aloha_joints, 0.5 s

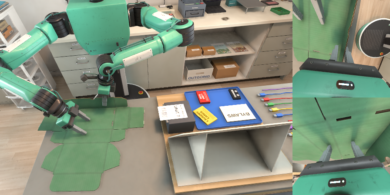R joints 79 43 -85 93 -81 62 -35, 645 -132 18, 9 50 -86, -99 17 0, 65. L joints 96 21 -99 101 95 -69 -20, 544 -32 50, 2 -23 -97, -99 16 -6, 20. Torso joints 509. Base. Camera 1164 91 659, -70 9 -71, 18 98 -5
[1.678, 0.361, -1.736, 1.761, 1.666, -1.197, -0.357, 0.19, 1.380, 0.747, -1.476, 1.627, -1.420, 1.085, -0.607, 0.60, 0.509, 0.000, 0.000, 0.000]

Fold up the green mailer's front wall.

[1.677, 0.340, -1.740, 1.727, 1.715, -1.254, -0.388, 0.00, 1.372, 0.744, -1.484, 1.626, -1.422, 1.089, -0.613, 0.60, 0.508, 0.000, 0.000, 0.000]
